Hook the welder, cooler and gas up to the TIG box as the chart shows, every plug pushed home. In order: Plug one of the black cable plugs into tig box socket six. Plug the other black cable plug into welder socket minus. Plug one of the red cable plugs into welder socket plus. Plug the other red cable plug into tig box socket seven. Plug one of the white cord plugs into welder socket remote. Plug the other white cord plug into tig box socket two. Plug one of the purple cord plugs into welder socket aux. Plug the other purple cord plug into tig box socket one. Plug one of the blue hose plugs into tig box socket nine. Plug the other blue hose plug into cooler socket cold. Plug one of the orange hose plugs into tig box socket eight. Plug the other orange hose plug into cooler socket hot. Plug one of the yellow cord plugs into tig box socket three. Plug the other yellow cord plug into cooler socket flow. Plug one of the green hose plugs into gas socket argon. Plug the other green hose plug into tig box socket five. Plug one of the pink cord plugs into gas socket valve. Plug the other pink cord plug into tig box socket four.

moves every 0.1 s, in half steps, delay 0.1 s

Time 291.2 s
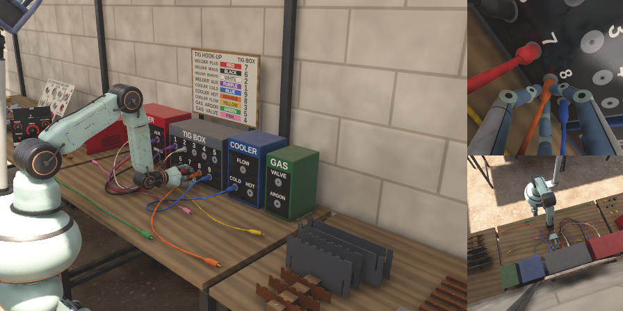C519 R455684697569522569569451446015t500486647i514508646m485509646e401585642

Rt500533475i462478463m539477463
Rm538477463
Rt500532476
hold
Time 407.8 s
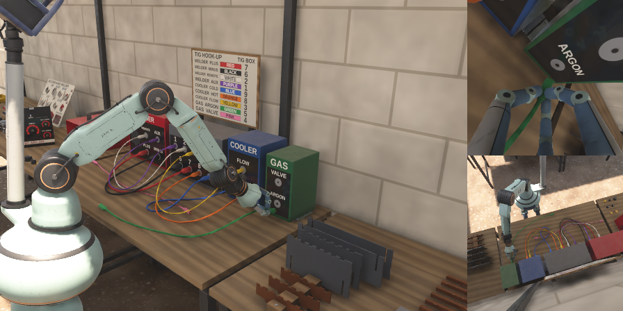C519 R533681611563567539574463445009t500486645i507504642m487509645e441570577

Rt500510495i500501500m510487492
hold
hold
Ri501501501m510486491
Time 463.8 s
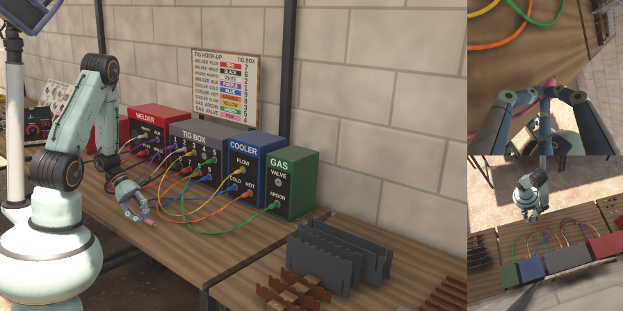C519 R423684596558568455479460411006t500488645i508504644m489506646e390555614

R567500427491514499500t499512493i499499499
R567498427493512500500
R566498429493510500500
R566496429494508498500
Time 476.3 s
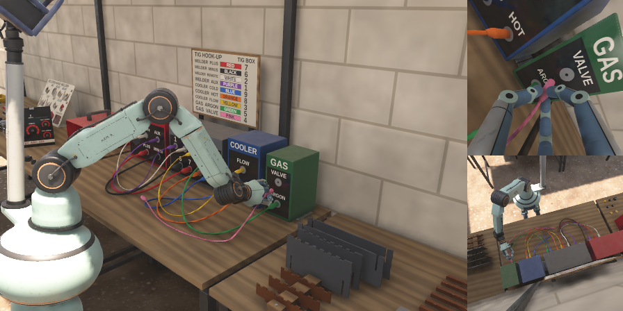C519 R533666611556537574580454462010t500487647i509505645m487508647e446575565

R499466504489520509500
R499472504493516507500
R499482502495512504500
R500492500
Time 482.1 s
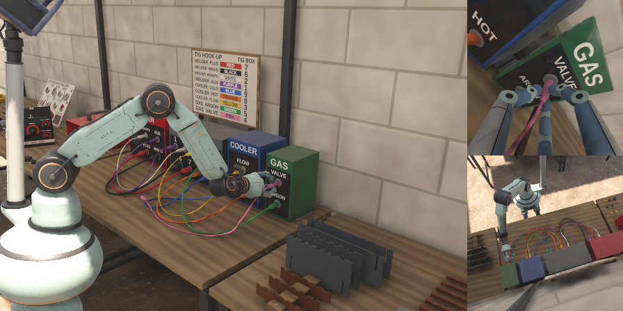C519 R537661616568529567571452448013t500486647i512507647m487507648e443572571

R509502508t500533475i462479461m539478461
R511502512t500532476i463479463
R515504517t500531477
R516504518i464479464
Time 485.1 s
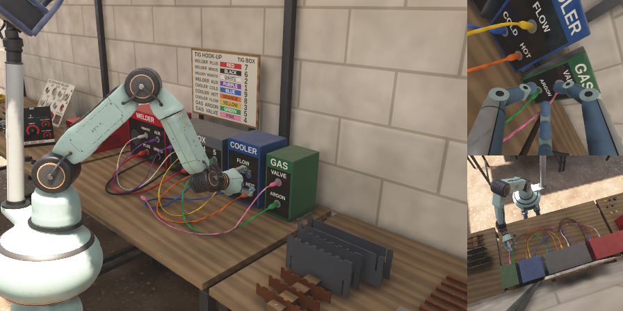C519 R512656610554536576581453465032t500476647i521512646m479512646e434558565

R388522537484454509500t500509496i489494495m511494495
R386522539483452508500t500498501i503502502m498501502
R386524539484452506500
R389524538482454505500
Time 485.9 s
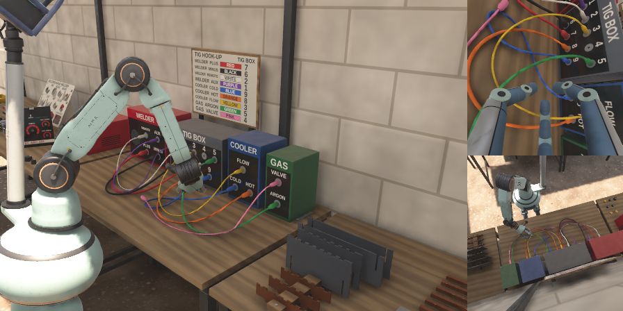C519 R461666626496559580585459534028t500478647i520511647m481511647e424551572

R389524538482454498500
R388526540483454496500
R396534543486460495500
R405542544489466495500
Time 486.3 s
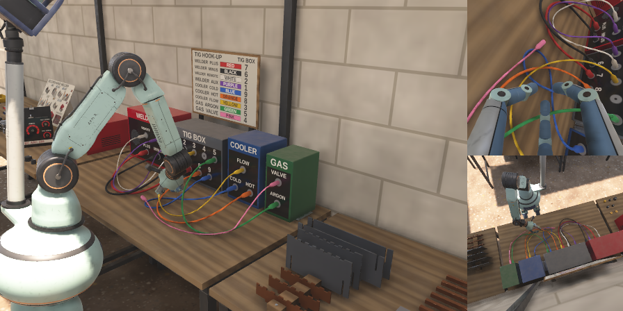C519 R436672635472570566566464565029t500478647i520511647m481511646e418549581

R433544534492478497500
R464536524496490499500
R487518513498496499500
R498506503
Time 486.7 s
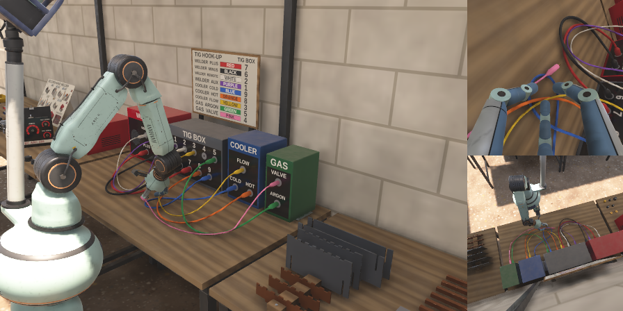C519 R421681643463574556553467578029t500478647i520511647m481511646e417553591

hold
hold
hold
R489506517500504500500t500505500i495497500m504498500
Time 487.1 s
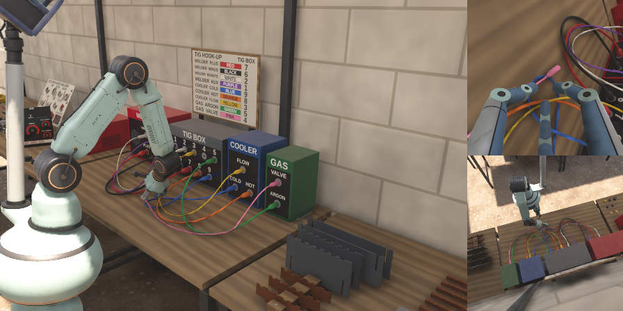C519 R420682643463575556552467579029t500478647i520511647m481511646e417553592

R478512536500508500500
R470518552500512500500t500505500i495497500m504498500
R467524560500514500500t500504500i496497500m504497500
R467532555502512501500t500502499i497498498m502498499
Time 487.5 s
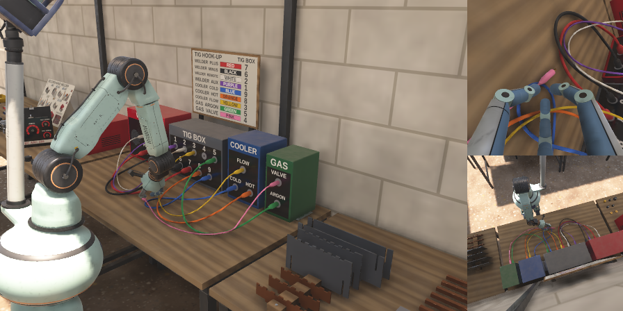C519 R415685652467575558558467575019t500483647i515509647m484509646e415555597

R473536547503508499500t500506498i492496496m507496497
R486530527501504498500t500502499i497498498m502499499
R494520508t500505498i494496497m506497497
R486510495t500507497i491495496m509495496
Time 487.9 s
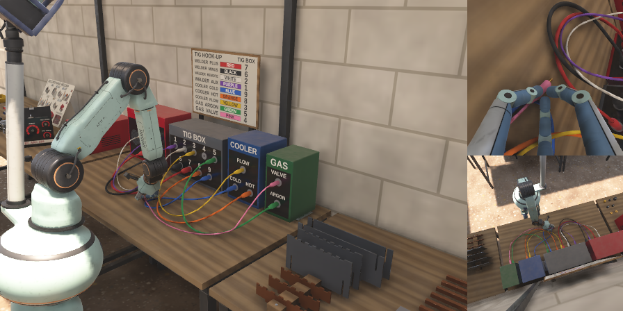C519 R410692660470574560561467572008t500487645i510505644m489506645e414561605

R476504489t500508497i490494495m510494495
R473502486i493496496m508493495
R473500486t500502499i500501500m502495498
R471500485t500498501i505503503m497498501
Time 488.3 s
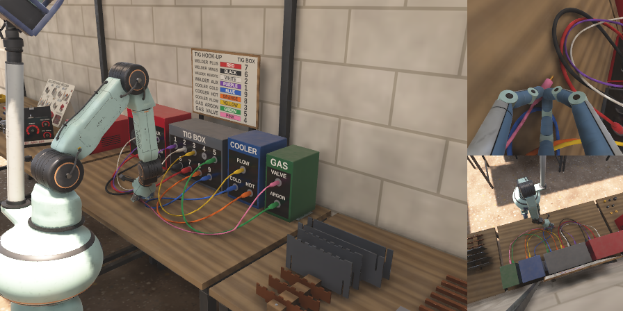C519 R405693658470574560561467572001t500490645i504502642m493508644e414561607

R471500485
R470502487500500500500t500499500i503502502m497497501
R472502488t500497501i504504502m492500504
R483498493m491500505
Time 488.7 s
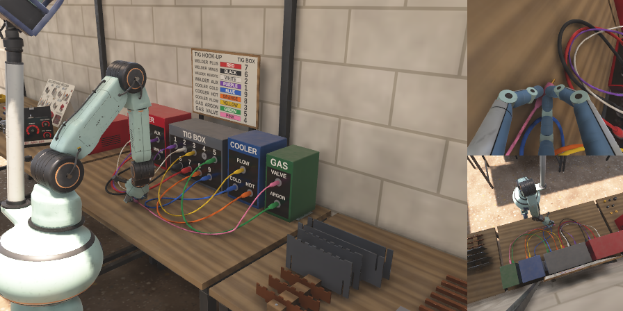C519 R399692655470574560561466571005t500488645i509504645m495507643e412560607

R497494498t500492501i508506502m484504505
R506486495t500491501i509505501m481506504
R513480487m480506503
R517480485m484504502
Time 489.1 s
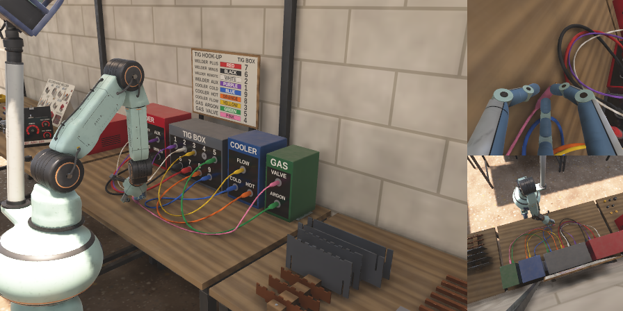C519 R399690653470574560561466572025t500480647i517510647m481510647e410558606

R516484487m499501499
R510490492m506499499
Rm508499499
hold
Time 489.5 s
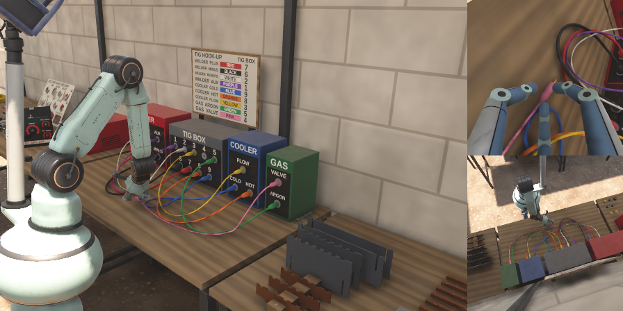C519 R401687651470574560561466572032t500478647i519511647m476512647e410555601

Rm503499499
hold
hold
R509504504500496500500t500506500i496497500m504497500
R520510509500490500500m504498500
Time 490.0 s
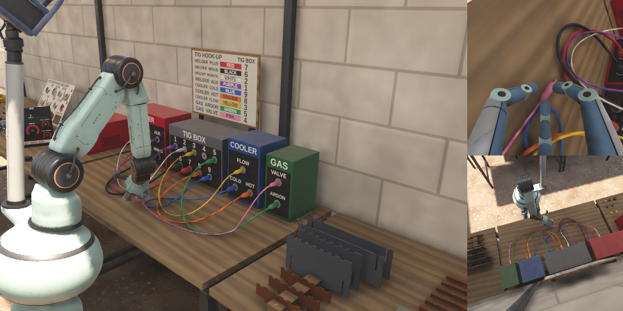C519 R402687651470574560561466572029t500478647i519511647m481511646e410555601

R527518511500486500500t500506500i496498500m504498500
R528522512500486500500t500504500i495498500m505498500
R518526510500490500500t500503499i497498499m503498499
R507524507t500507497i492495496m508495496
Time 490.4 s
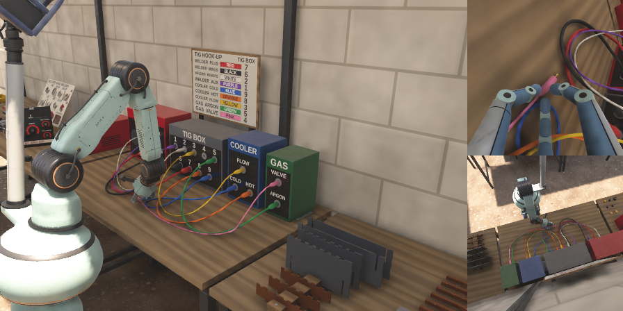C519 R407691653464574557554466577016t500485647i514508647m486509647e415559603

R498512511500498500500t500503499i497498499m502498499
R490504518t500506498i493496497m507496497
R487500523t500497501i503502502m497502502
R485500521t500496502i503502502m498502502
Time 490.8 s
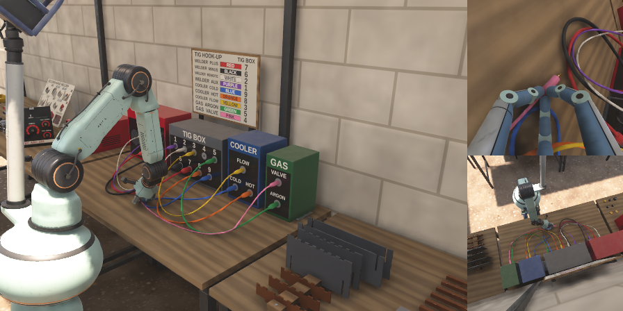C519 R406694656463574556552466578005t500490645i509505644m491506644e416562606

R489500517t500495502m496502503
R490500515t500490501i507504501m492504502
R494500508t500488500i508505500m490506501
R498500503t500492500m493504500
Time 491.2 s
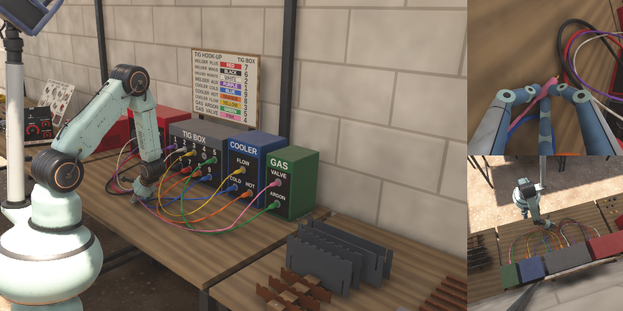C519 R404694660463574556553467578019t500481647i514508646m485509647e414562608

Rt500496500i504502500m497502499
hold
R497498505
R494496508t500498501
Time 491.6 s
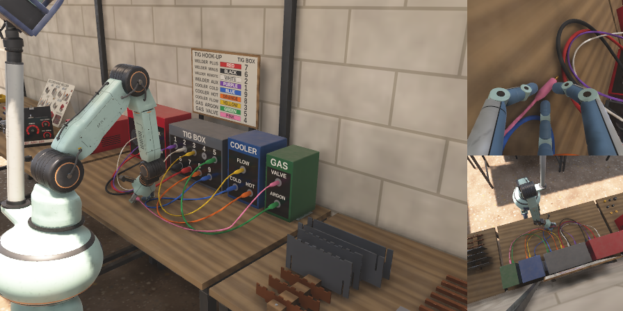C519 R403694660463574556553466578029t500478646i519511646m481512646e414562608

hold
R501502503t500501500m500499500
R502508501
R500510500
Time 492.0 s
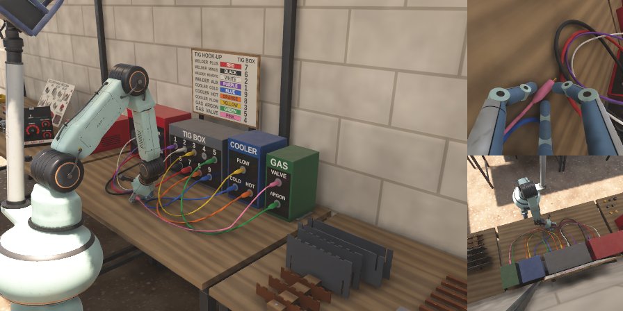C519 R403693662463574556552466578030t500477647i519511646m480511646e413562609

R502510501
R502508501
hold
Rt500498502m499499501
Rt500497502
hold
Rt500496502
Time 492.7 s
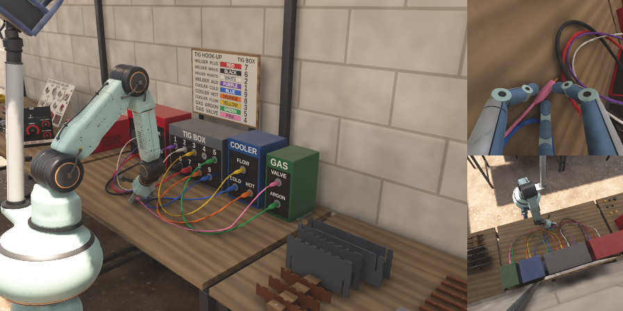C519 R403694661463574556553467578027t500480646i519511646m482512647e413563609

hold
R503508502t500503501i495498500m504496500
R506510499t500502500i497499499m502498499
R505512496t500505498i492496497m508494496
R504510498t500509496i487492493m513492493
R503510499t500508497i486492493m513491493
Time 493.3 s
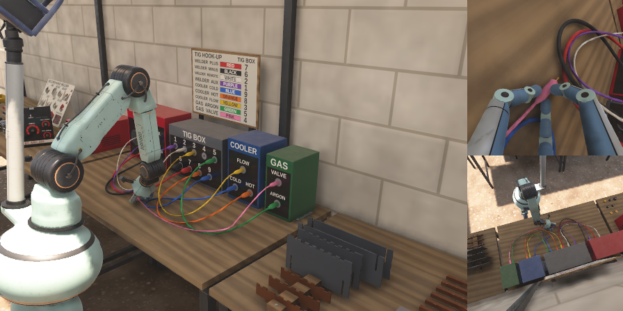C519 R403695661463574556553467578016t500485644i514508645m486509645e414563609

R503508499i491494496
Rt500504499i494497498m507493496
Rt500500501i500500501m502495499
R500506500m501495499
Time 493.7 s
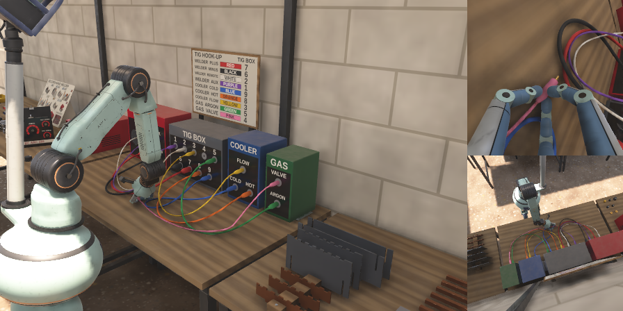C519 R403695660463574557553466578012t500486644i511506643m488510645e415564609

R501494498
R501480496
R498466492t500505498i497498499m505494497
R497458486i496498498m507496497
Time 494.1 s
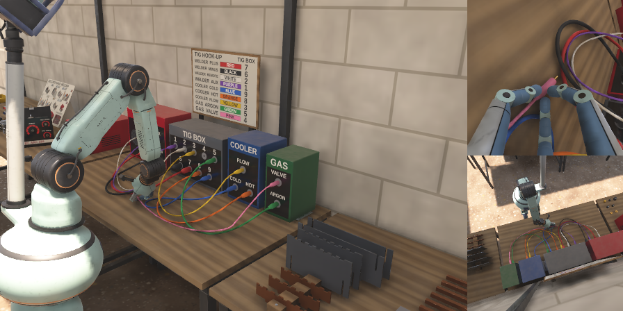C519 R404692660463574556553466578011t500486646i511507644m488506644e414562608

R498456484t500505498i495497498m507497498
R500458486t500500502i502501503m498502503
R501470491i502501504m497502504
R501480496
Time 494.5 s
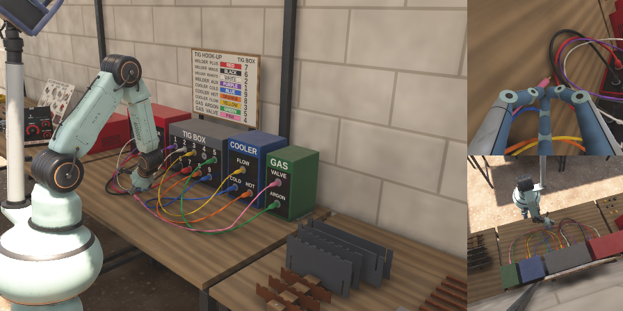C519 R403682657464574557553466578004t500490645i509505644m492504644e409554601

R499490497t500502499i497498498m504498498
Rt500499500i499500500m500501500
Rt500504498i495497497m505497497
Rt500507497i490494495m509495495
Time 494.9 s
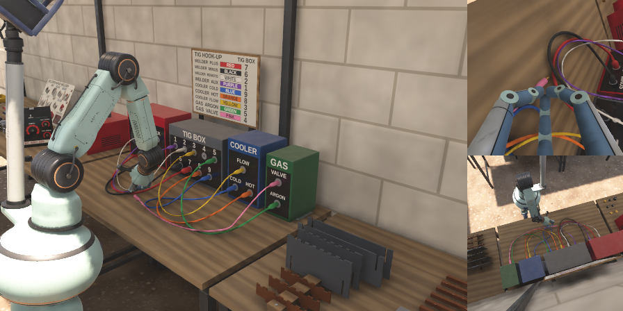C519 R403680656464574556553466578004t500489646i509505645m492505645e408551599

R502504501t500507497i492495495m508495495
R503514502t500501500i498499499m502499499
R505524503500502500500t500495502i504503502m496503502
R507532505t500494502i506504503m494504503
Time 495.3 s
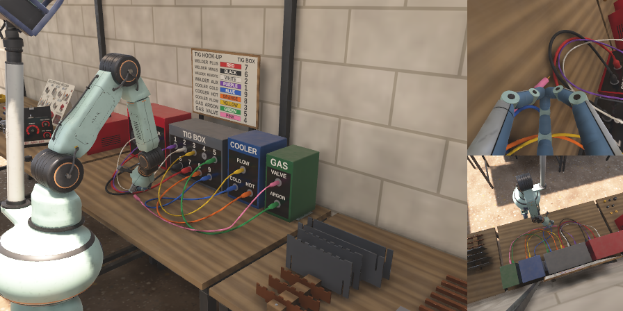C519 R404682656464574556553466578000t500491645i507504644m493503644e409553600

R507534507i505503502m495503502
R504536508500502500500
R501534506
R502526504
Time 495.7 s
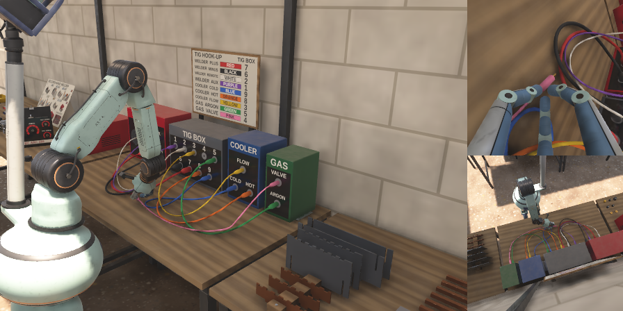C519 R405690658464574557554467577011t500486647i512507647m488507647e413559605

R498516506
R492508512
R490502515
R490500515
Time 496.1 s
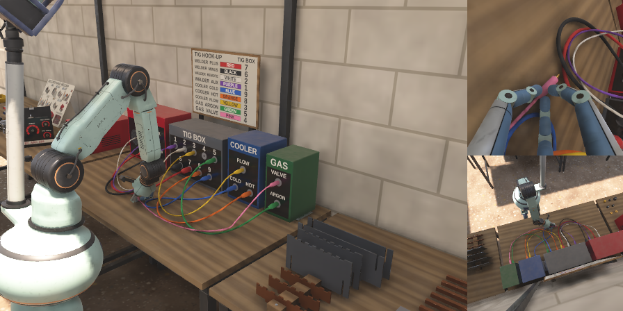C519 R404693660464574557554467577012t500486647i512507647m488507647e414562608

R492500512t500492500i507504500m492505500
hold
hold
hold
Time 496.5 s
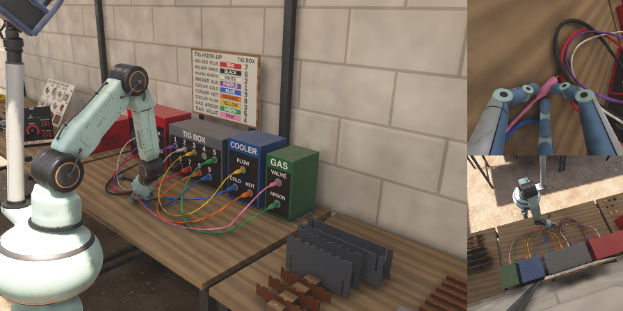C519 R403693662464574557554466577025t500479647i517510647m482510647e413562609

Rm499500500
hold
R500498500
R501494498
hold
R501500498
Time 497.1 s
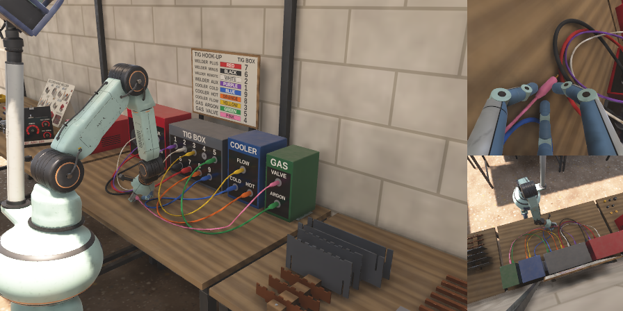C519 R403693662464574557554466577029t500478647i519511647m480511647e413562609

R501506498
R500512500
R500510500
R502508501498500499500
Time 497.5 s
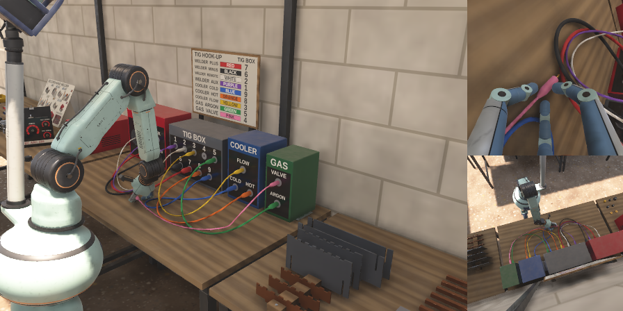C519 R403694661464574557554467577028t500479646i519511647m481511646e413563609

Rt500498501
Rt500497501
hold
Rt500496502
Rt500495502
